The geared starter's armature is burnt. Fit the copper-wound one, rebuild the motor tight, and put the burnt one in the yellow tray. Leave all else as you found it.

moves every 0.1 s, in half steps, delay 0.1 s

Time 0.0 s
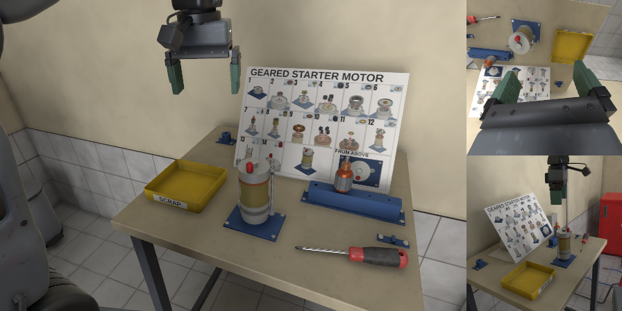C531 R484540374500600500401500513094e440501303

hold
R498502499500510500500
R492504499500524500500
R486506496500542500500
R481510494500560500500
R479512493500576500500
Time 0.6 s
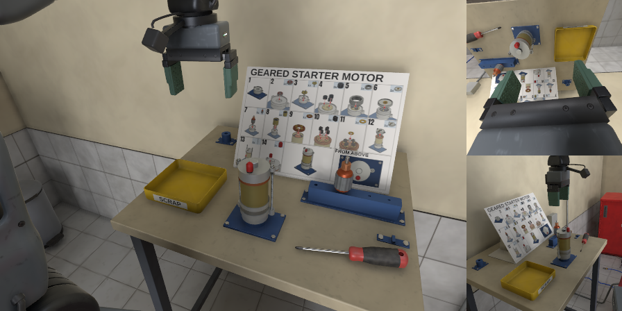C531 R481542374500600500409500542094e439501301

R474514494500586500500
R473514493500590500500
R473514493500592500500
R476520494500584500500
R479532493500572500500
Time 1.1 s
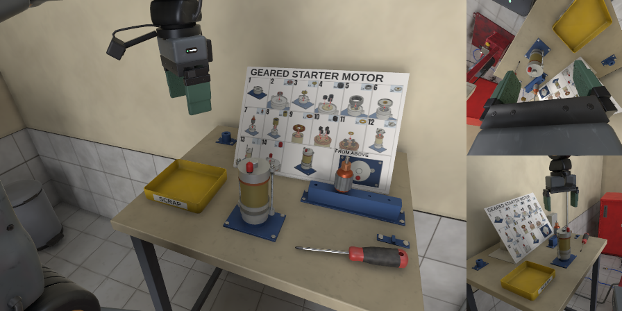C531 R474546372500600500468500595094e436501296

R484538496500550500500
R493538497500524500500
R498530499500508500500
hold
hold
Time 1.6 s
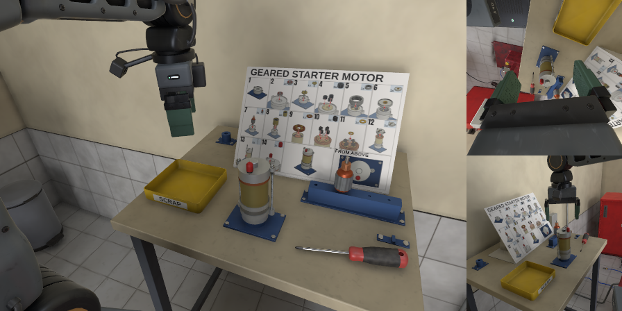C531 R472554371500600500492500600094e435501295

hold
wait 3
B501500498
B504500488
B509500470
R502502501 B515499452
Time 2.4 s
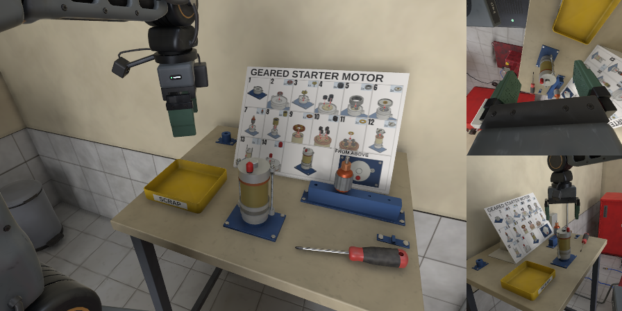C531 R476554371500600500495500600094e436501296

B518499442
R502500501 B518499444
B514499455
B509500472
hold
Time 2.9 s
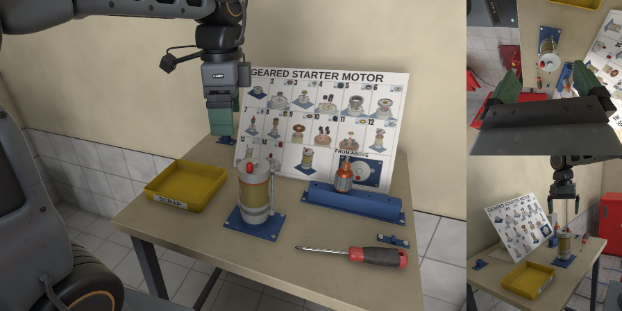C531 R493554370500600500513500599094e441501303

R498500499
hold
hold
hold
hold
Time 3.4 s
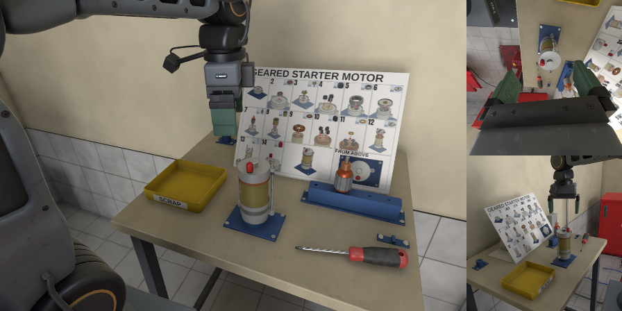C531 R493554370500600500513500599094e441501304

R504516510500498500460
R510536522500496500460
R514558530500496500460
R514570530500496500500
R509564521502496501460
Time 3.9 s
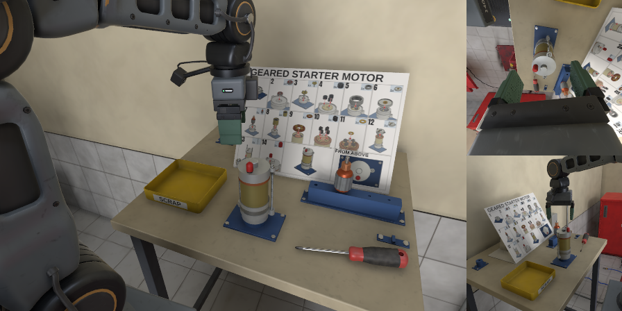C531 R496565376500600500510500600076e445501309

R504550510502498501460
R501526503501498498460
R500508500501500498466
R498500499500500500500
hold
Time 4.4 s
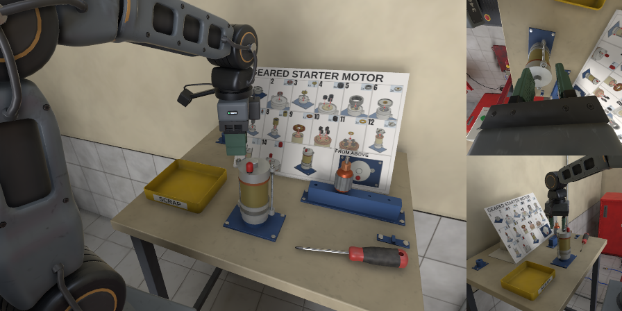C531 R496572377500600500509500600031e446501311

hold
hold
R503510499500500500494
R503520499
R501526498
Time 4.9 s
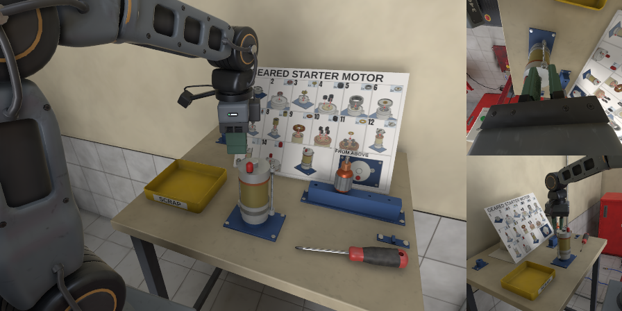C531 R496574377500600500509500600018e447502312

R499526497
R500524500
R500520500
R500512500
hold
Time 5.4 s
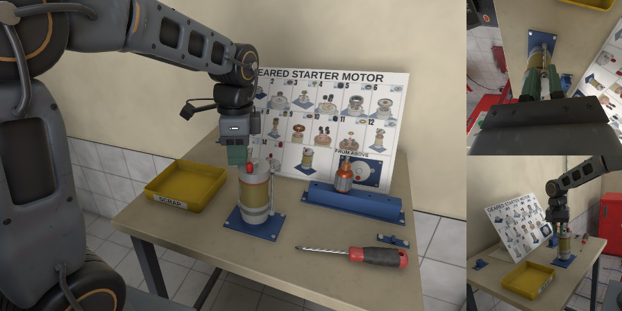C531 R496579376500600500509500600017e448502313

hold
R500500500500500500483
R500498500
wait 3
R500498500500492500500
R500498500500452500500
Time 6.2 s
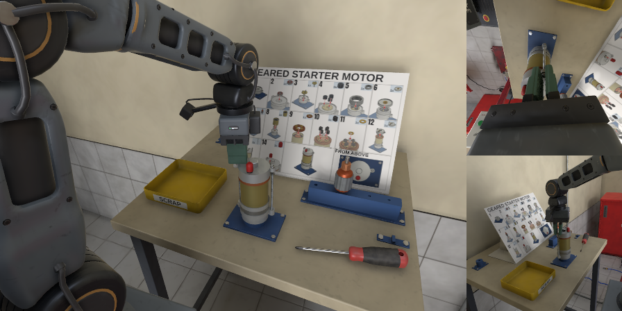C531 R496579376500600500508500600008e448502312

R500498500500410500500
R500498500500388500500
R500498500500382500500
R500498500500382500500
R499498502500382500500
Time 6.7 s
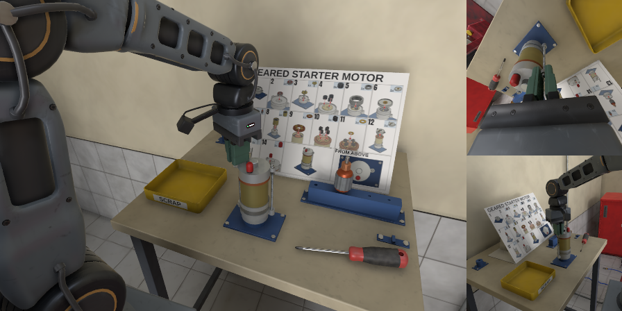C531 R496579376500600500428500570007e447502312

R499498502500382500500
R499498502500382500500
R499498502500382500500
R499498502498382499500
R497498501498382499500
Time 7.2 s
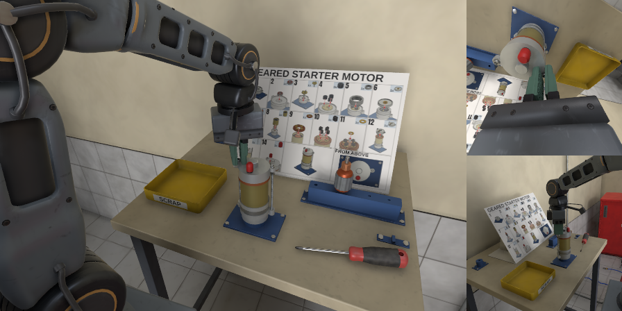C531 R496579376500600500405500468007e448502312

R497498501500384500500
R497498501499384502500
R497498501499382502500
R497498501499382502500
R496498500500382500500
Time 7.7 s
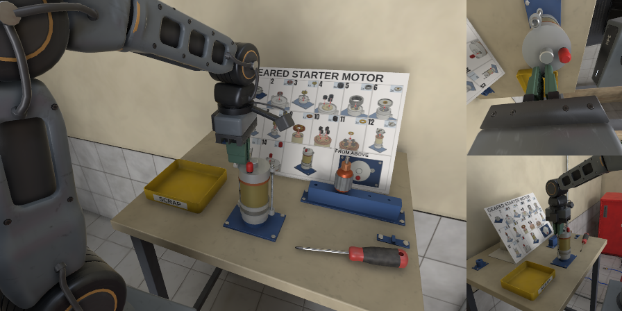C531 R497579376500600500484500401007e448502313

R496498500500382500500
R496498500499390502500
R496498498499430502500
R496500498499474502500
hold
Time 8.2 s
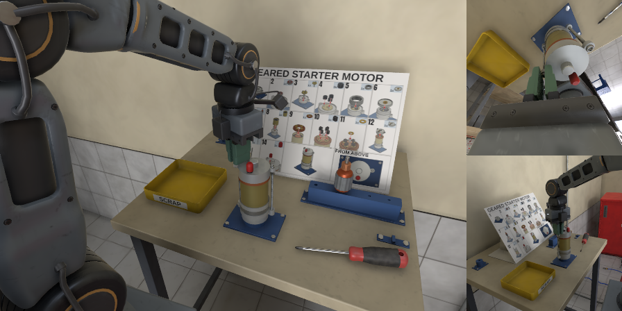C531 R497579377500600500564500423007e448502312

hold
R496500498499502502510
hold
hold
R498500499500500500500
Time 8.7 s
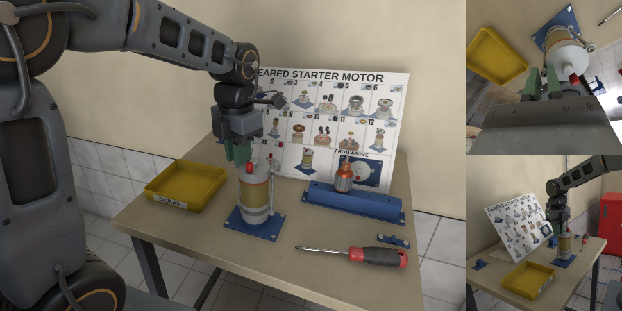C531 R496579376500600500564500423017e448502312

R500500500500508500500
R500500500500550500500
R500500500500596500500
R500500500500616500500
R500500500500620500500
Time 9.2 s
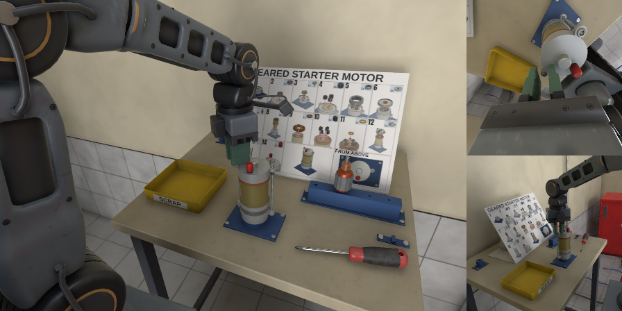C531 R496579376500600500512500401017e448502312

R500500500500622500500
R500500500500622500500
R500500500500620500500
R500500500500620500500
R500500500500622500500
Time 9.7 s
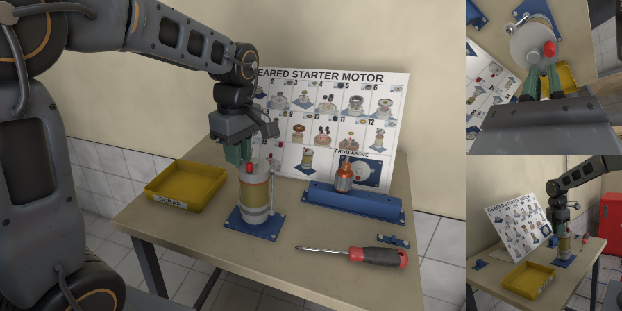C531 R496579376500600500416500446017e448502312

R500500500500622500500
R500500500500620500500
R500500500500620500500
R500500500500622500500
R500500500500622500500
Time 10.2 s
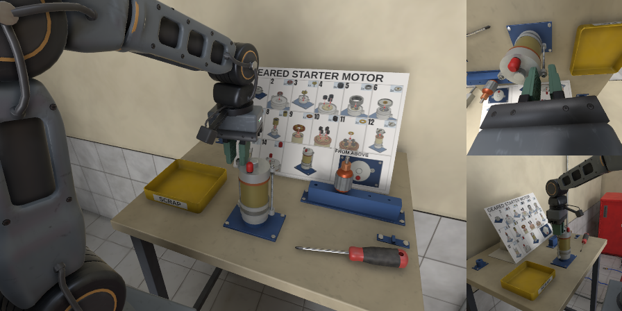C531 R496579376500600500415500553017e448502312

R502500501500620500500
R502498501500620500500
R500500500500620500500
R498500499500620500500
R500500500500622500500
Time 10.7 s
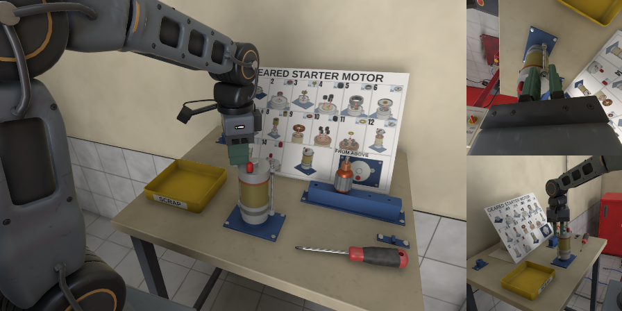C531 R496579376500600500510500599017e448502313

R500500500500622500500
R500500500500620500500
R500500500501620498500
R500500500501622498500
R500500500500620500500
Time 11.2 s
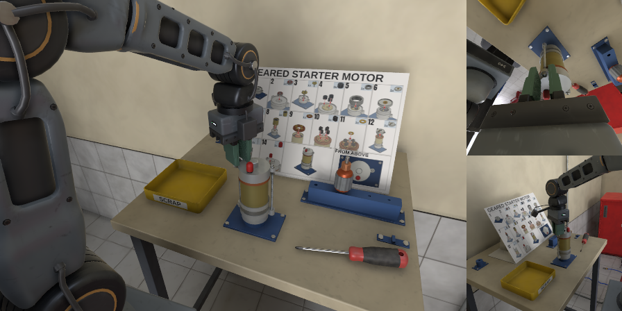C531 R496579376500600500594500534017e448502312

R500500500500620500500
R500500500500614500500
R500500500500572500500
hold
hold
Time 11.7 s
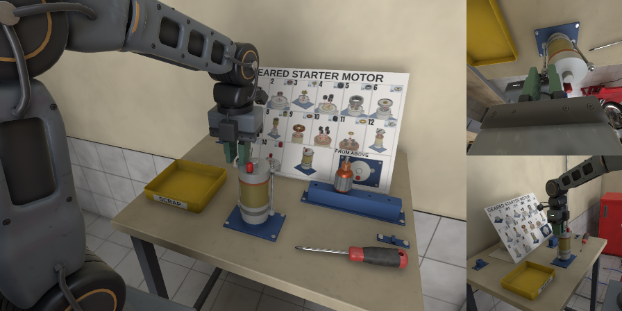C531 R496579376500600500591500459017e448502313

R500500500500500500500
hold
hold
R500500500500500500483
hold
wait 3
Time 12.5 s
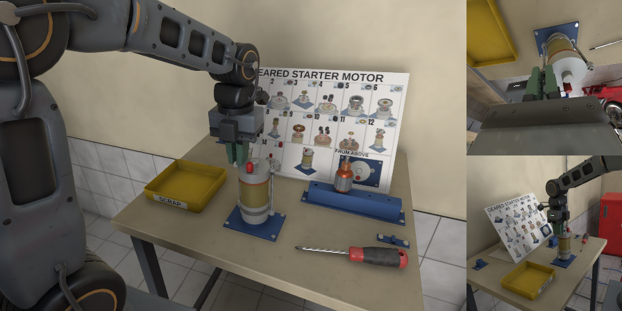C531 R496579376500600500591500459008e448502313

hold
R499500502500472500500
R499500502500426500500
R499500502500392500500
R497500501500380500500
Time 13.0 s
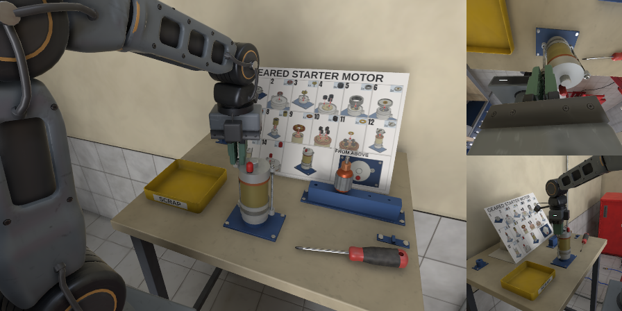C531 R496579376500600500600500504008e448502313

R497500501502378501500
R497500501499378502500
R497500501499378502500
R497500501499378502500
R497500501500378500500
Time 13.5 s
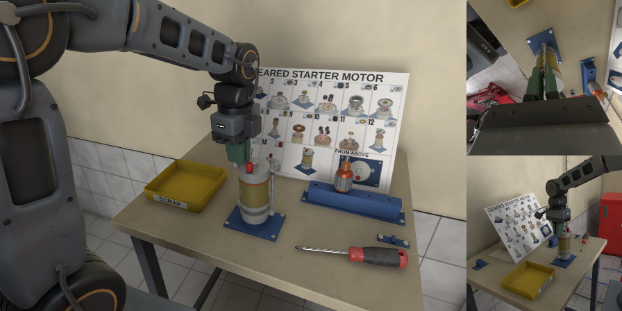C531 R496579376500600500540500592008e448502313

R497500501500378500500
R497500501499378502500
R498500499499378502500
R498500499499376502500
R498500499499378502500
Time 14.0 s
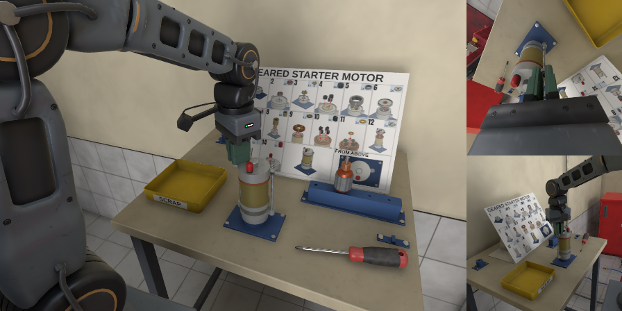C531 R496579377500600500435500576008e448502313

R498500499499378502500
R498500499500378500500
R498500499500378500500
R498500499500378500500
R498500499499378502500
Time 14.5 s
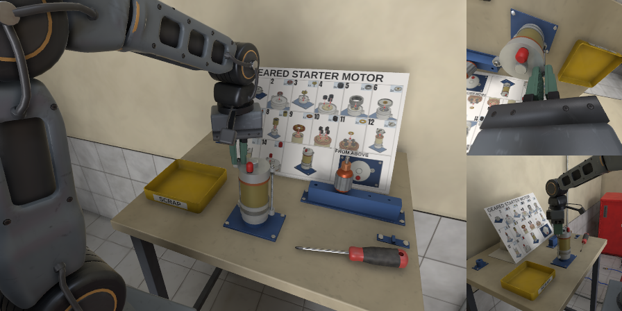C531 R496579377500600500404500474008e448502312

R498500499499378502500
R498500499500378500500
R498500499500380500500
R498500499500380500500
R498500499500380500500
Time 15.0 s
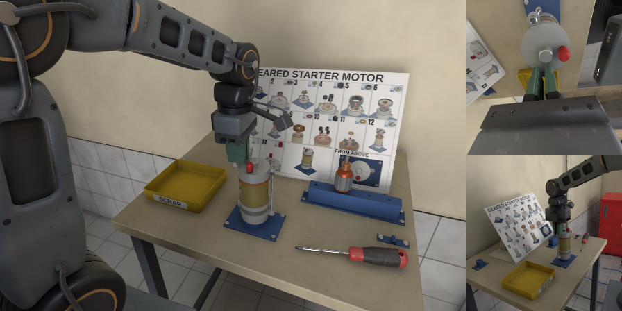C531 R496579376500600500482500402008e448502312

R498500499500378500500
R500500500500380500500
R500500500500406500500
R500500500500454500500
hold
